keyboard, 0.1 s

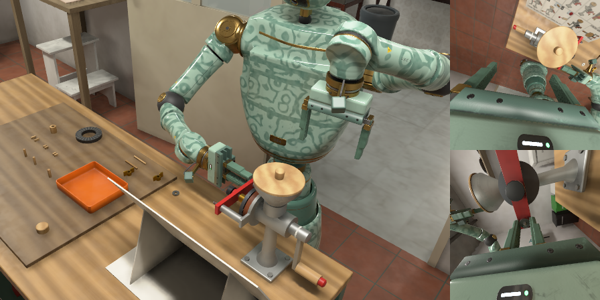R 89 719 896, 75 0 -66, 0 100 0, 21. L 242 500 757, 0 100 0, -85 0 52, 110. Base. Camera 879, 3 57 82, 100 -4 0

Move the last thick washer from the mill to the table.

R> a7 f2 w7 i1 j1 x20
